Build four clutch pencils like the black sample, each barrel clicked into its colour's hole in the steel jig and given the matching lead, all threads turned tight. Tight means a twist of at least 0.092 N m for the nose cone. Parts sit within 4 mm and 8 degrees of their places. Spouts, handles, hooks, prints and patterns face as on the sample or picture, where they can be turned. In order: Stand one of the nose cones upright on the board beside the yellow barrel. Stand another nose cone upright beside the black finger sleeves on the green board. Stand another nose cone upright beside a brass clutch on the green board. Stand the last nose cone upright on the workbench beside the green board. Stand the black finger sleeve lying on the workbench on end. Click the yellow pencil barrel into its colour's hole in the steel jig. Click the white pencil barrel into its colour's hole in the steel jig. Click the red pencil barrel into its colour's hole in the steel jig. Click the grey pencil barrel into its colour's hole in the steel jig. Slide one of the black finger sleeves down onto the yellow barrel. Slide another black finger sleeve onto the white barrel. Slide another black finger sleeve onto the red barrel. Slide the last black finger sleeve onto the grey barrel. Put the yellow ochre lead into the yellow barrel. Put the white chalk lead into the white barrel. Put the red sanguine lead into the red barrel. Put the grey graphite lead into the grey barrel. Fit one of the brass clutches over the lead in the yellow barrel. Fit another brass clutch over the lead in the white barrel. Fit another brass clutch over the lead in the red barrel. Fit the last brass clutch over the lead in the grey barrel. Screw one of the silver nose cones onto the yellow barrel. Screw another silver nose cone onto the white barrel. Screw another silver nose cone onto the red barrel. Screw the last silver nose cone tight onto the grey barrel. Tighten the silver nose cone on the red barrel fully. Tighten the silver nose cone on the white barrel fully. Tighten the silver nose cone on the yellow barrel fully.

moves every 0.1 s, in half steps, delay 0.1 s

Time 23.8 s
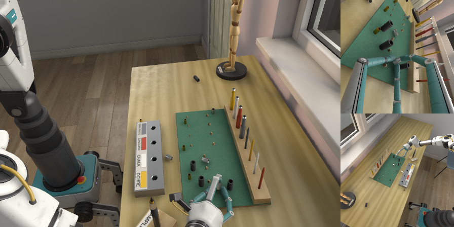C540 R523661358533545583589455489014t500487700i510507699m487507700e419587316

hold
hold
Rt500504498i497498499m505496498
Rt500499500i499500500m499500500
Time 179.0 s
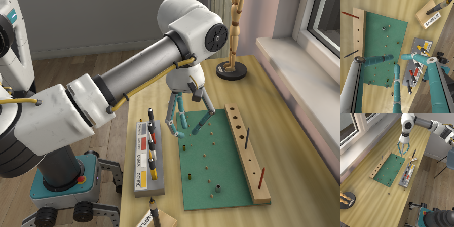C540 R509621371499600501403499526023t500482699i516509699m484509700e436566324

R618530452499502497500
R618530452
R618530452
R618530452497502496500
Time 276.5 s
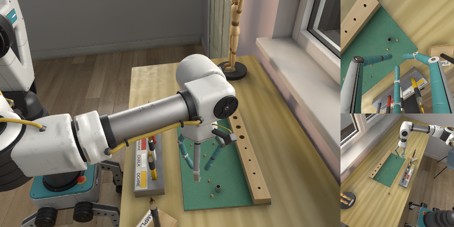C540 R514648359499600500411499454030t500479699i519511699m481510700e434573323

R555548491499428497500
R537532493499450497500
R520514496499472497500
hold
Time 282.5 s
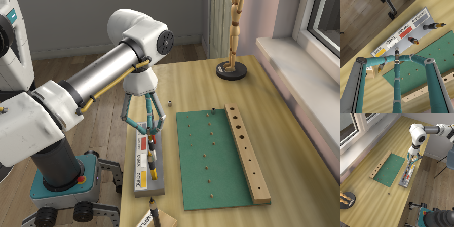C540 R477629384500600500590500543012t500487698i510506699m489506699e423567315

R497534501
R497524501
R497514501
hold
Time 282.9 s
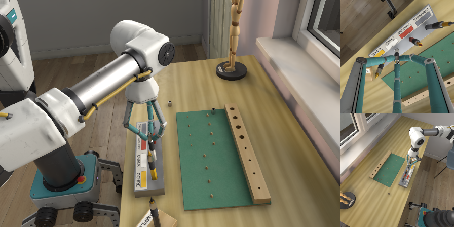C540 R477635384500600500590500543012t500487698i510506698m489506699e422568315

hold
hold
R499500502498548499500t500509498i487492495m512494496e495494496
R499500502498598499500t500509497m513494495
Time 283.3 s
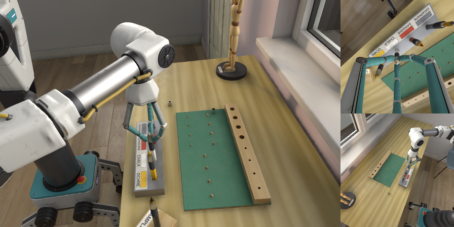C540 R477635384500600500592500539011t500487698i510505698m490506699e422568315

R499500502500636500500i486492494m513493495
R499500502501650498500
R497500501501654498500
R497500501500656500500e496498498
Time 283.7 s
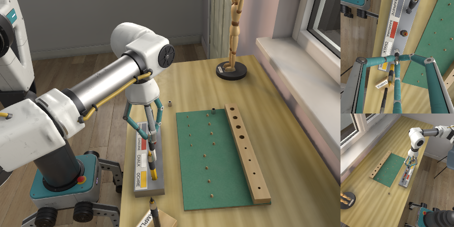C540 R477635384500600500592500462011t500487698i510505698m490506698e422568315

R497500501500656500500
R499500502500656500500
R497500501500656500500
R497500501500656500500i485494494m512491495
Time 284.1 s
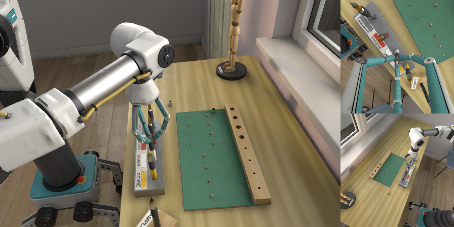C540 R477635384500600500530500405011t500487698i510505698m490506698e422567315

R497500501500656500500
R497500501500656500500e495498497
R497500501500656500500
R497500501500656500500
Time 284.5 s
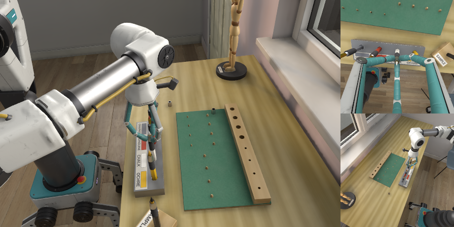C540 R477635384500600500446500416011t500487698i510505698m490506698e422568315

R499500502500656500500
R499500502498654499500
R498500504498654499500e500498500
R498500504500656500500
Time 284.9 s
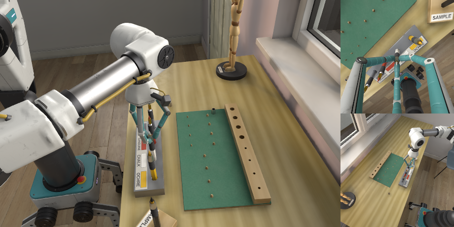C540 R477635384500600500401500488011t500487698i510505698m489506698e422568315

R498500504500656500500
R497500501500656500500
R497500501500654500500
R499500502500654500500e498498499
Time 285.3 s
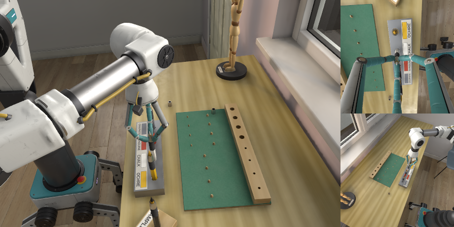C540 R477635384500600500427500568011t500487698i510505698m489505698e422568315

R499500502500654500500
R499500502500656500500
R499500502500656500500
R499500502500648500500
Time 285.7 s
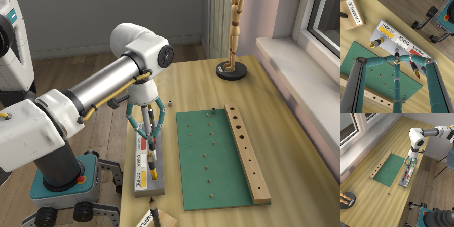C540 R477635384500600500506500600011t500487698i510505698m489505698e422568315

R497500501500606500500
Rt500507498i490494496m510495497
R497500501500516500500t500502499i496498499m503498499
R497500501500488500500t500499500i501500500m499500500
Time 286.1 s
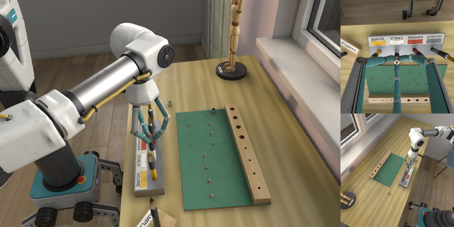C540 R477635384500600500549500587012t500487698i510505698m489506699e422568315

R499500502500442500500t500499500i501501500m499500500e496494498
R499500502500396500500t500498500i501501500m498501500
R499498502500362500500t500498500i502501500m498501500
R497498501498348499500t500497500i502501500m498502500
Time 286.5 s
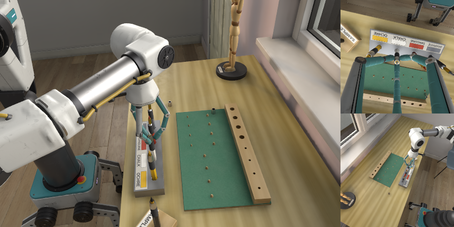C540 R477636384500600500505500600017t500484698i512507698m487507699e422568315

R497498501498344499500t500499500
R496496503498344499500t500499500i502501500m498501500
R498496504500344500500t500499500i502501500m498501500e498496499
R498496504500344500500t500498501i503502501m498501501
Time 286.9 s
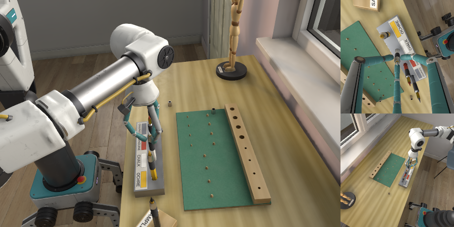C540 R477636384500600500426500567021t500483698i515508698m485508699e422568315

R499498502500342500500t500498501m498501500
R497498501500342500500
R497498501498342499500m499501500
R497498501498344499500e498498499
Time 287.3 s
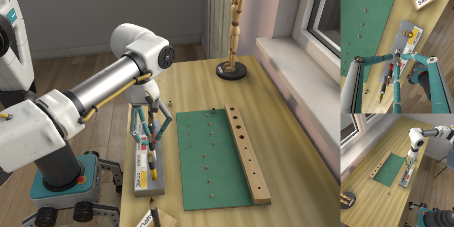C540 R477636384500600500401500485026t500481699i517510699m483509699e422568315

R497498501500344500500
R499498502500342500500
R497498501500342500500
R497498501500342500500
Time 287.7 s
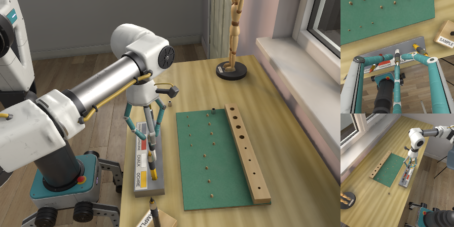C540 R477636384500600500450500413026t500481699i517510699m483510699e422568315

R496498503500344500500e496496498
R498498504500344500500
R499496502500344500500
R497496501500342500500
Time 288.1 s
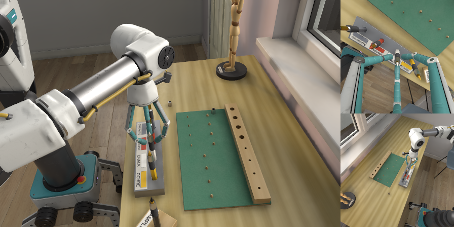C540 R477636384500600500535500406026t500481699i517510699m483510699e422567315

R497498501500342500500
R497498501500342500500t500501500i499499500m502499500e496498498
R499498502500342500500t500504499i495497498m505497498
R499498502500344500500t500501500i499499500m502499500
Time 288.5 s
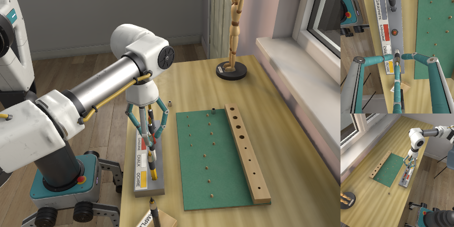C540 R477636384500600500595500469023t500482699i515509699m484509699e422567315

R499498502500344500500t500503499i496498499m504498499
R497498501498352499500t500500501i501500501m500500501
R496498503498392499500t500503501i497499501m503498501
R496498503500440500500t500503501i498499501
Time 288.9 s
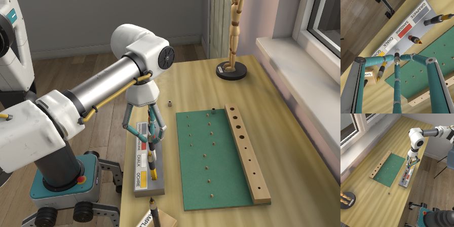C540 R477636384500600500588500548018t500484699i514508699m487508699e422568315

R498496504500476500500t500501500i499500500m501499500
Rt500506498i493496497m507496497
Rt500509497i489494496m512494496
Rt500506498i493496498m507496498
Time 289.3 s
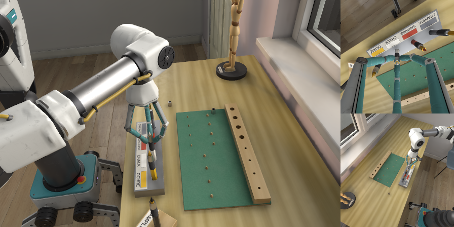C540 R477636384500600500582500557012t500487699i510506699m489506699e422568315

Rt500506498i493496498m508496497
Rt500508498i491495497m510495497
Rt500508497i490494496m511494496
hold
R497498501
hold
Rt500509497i489493496m512494495
R497496501500528500500m512493495e496494498
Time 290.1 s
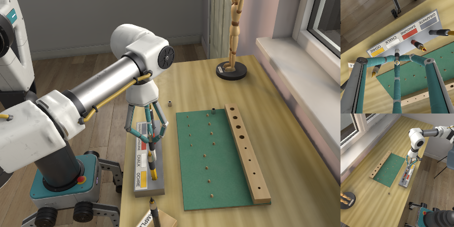C540 R477636384500600500582500557011t500487699i510506699m489506699e422568315

R497496501500574500500i488493495
R497496501500614500500m512492495
R496498503500636500500t500509497i487493495
R498498504500644500500t500510497i486493494m513491494
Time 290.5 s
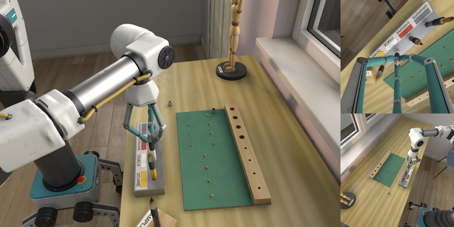C540 R477636384500600500598500519011t500488699i511506699m490506699e422568315

R498498504500646500500t500511497i485492494m514491494e498498499
R499498502500648500500
R497496501500648500500
R497498501500648500500t500511496i485493494
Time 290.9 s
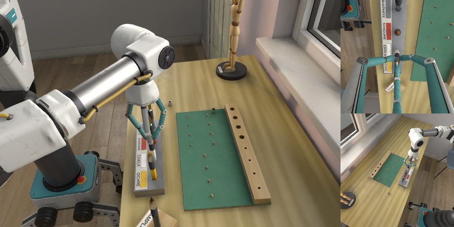C540 R477636384500600500580500441011t500488699i510506699m490506699e422568315

R497498501500648500500
R497498501500646500500
R499498502498646499500e495496496
R498496504498646499500
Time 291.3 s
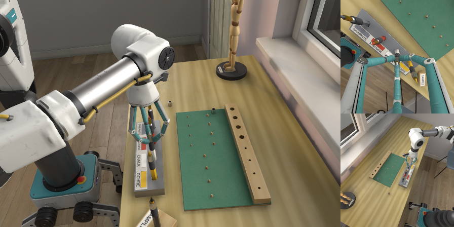C540 R477636384500600500510500401011t500488699i510506699m490506699e422568315

R498496504499648497500
R496498503501648498500
R497498501501648498500
R497498501500648500500
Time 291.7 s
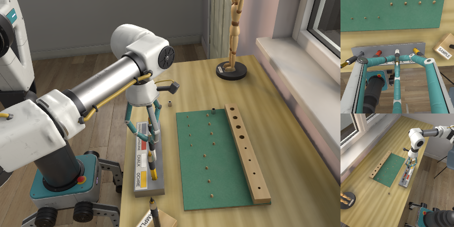C540 R477636384500600500433500426011t500488699i510506699m490506699e422568315

R499498502500648500500e498498499
R499498502500648500500
R499496502500646500500m514490494
R496498503500646500500
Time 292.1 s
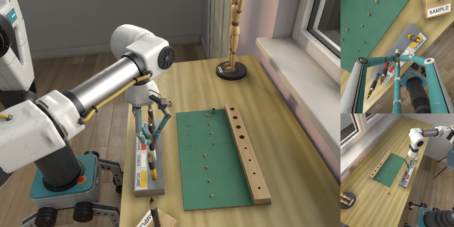C540 R477636384500600500400500500011t500488699i510506699m490506699e422568315

R496498503500646500500
R496498503500648500500e498498499
R499498502500648500500
R499498502500648500500
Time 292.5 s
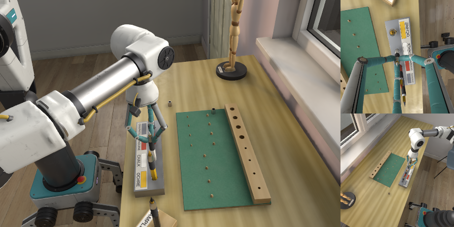C540 R477636384500600500433500574011t500488699i510506699m490505699e422568315

R499498502500648500500
R497498501500648500500
R497498501500646500500
R497498501500618500500e496496498
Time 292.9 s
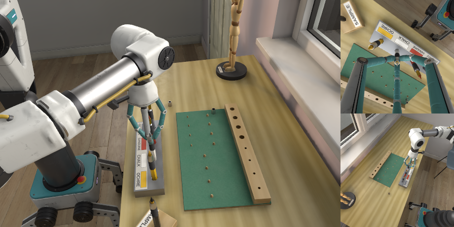C540 R477636384500600500510500600011t500488699i510506699m489506699e422568315

R497496501500572500500t500509497i486492495m514491494
R499496502500530500500t500505499i493496498m507496498
R499496502500500500500t500500499i500501500m499500500
R499496502500460500500t500499500i501501500m499500500
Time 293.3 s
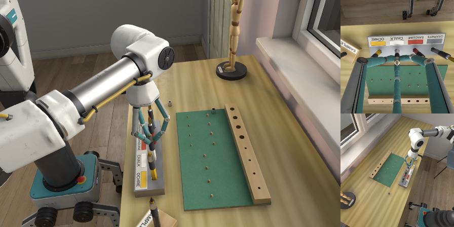C540 R477636384500600500549500587012t500487699i510506699m489506699e422568315

R496496503500412500500t500499500i501501500m498501500
R496496503500374500500t500498500i501501500m498501500
R496498503498352499500t500497500i503501500m497502500
R499498502498346499500t500495500i505502500m496503500
